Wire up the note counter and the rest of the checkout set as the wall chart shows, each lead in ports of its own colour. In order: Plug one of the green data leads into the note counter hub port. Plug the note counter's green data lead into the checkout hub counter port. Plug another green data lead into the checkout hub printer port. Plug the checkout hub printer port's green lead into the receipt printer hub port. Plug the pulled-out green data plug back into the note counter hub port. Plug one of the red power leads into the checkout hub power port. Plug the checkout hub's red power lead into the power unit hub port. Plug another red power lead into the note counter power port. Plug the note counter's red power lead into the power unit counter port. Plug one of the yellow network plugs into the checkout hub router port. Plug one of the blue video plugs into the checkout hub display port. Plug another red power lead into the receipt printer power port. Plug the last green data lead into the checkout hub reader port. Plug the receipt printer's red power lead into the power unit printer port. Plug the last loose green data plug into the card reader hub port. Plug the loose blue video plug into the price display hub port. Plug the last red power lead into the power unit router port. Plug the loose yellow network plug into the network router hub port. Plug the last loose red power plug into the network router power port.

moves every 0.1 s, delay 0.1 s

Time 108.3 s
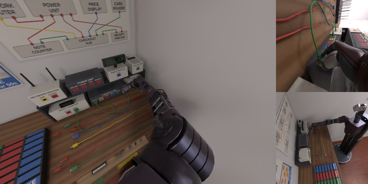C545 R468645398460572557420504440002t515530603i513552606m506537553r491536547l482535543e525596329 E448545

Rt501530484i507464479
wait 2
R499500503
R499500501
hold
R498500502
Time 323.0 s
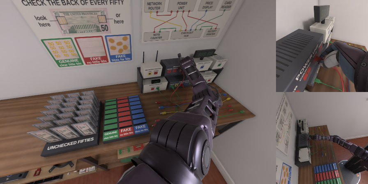C545 R587603411485580558598504521000t513532604i513550605m506538553r492536547l481536543e572579314 E448545

R497500501t502517494i503482493
R498499499t500502500i500498500
R499499498t500498500i500502500
R499500497t500496500i500503500
Rt500491499i500506499m500500502r500500501l500500501
R500498496t500491500i500506499m500499504l500499502
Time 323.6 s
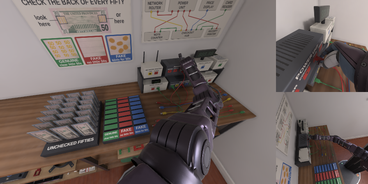C545 R588603410484580558598504521004t513529604i513554606m506538553r492536547l481536543e573580311 E448545

R501490491501499500500m500498505r500498505l501498505
R502482484503498500500i500501500m500499506r500499503l500499503
R501480477508494499500m500500505r500498504l501499504
R499482471512490497500t499500500m500501504r500499503l501499503e515521464
R496487466512487496500i500499500m500500502e515522457
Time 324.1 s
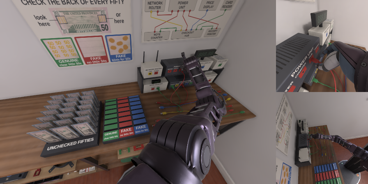C545 R588596402481576563596501528013t513521604i513558605m506536560r492534552l482534548e578587301 E448545

R493493463509485495500m500500502r500500502l500500501e512520456
R489498463506484494500l500500501e510517456
R487502463504483494500r500500501e509512456
R487504467503484494500r500500501e508508460
R489504472503486495500
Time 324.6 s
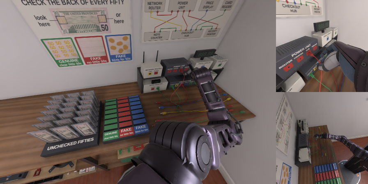C545 R584594384471570566585487552013t512521604i513558605m506536562r492533555l482533550e583594278 E448545

R493502484
R496501494500497500500
hold
hold
hold
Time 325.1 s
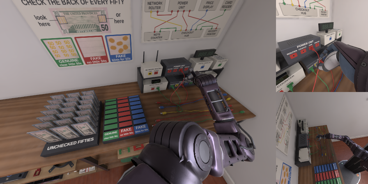C545 R582595378467570564579484559013t512521604i513558605m506536562r492533555l482533550e584595273 E448545

hold
B501504500
B503516500
B506531499
B508541499
